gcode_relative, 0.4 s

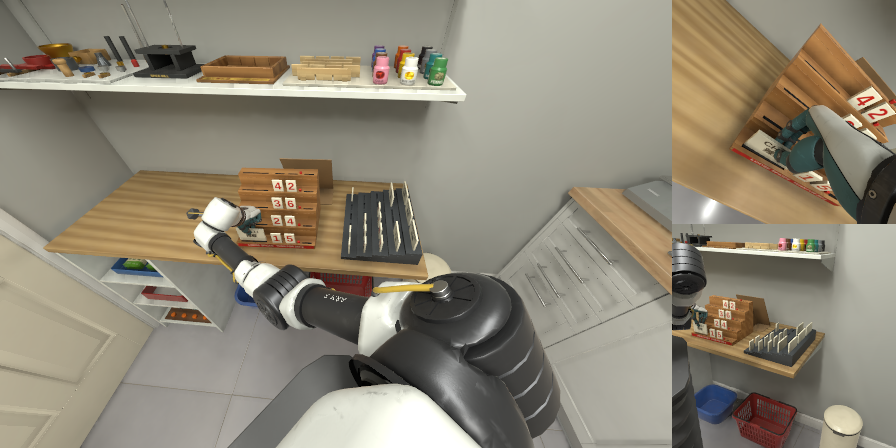R 663 -225 86, 4 -4 -100, 68 -73 5, 2, tips 14 38 125, 23 55 126, 6 54 126, -10 42 56, -22 42 51. Base. Head -45 46. Camera 51 -59 686, 49 -49 -72, -70 -71 0

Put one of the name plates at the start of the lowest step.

G91 G1 X-0.1 Y1.2 Z-4.4 A-0.3 B-0.7 C0.7 S0.0
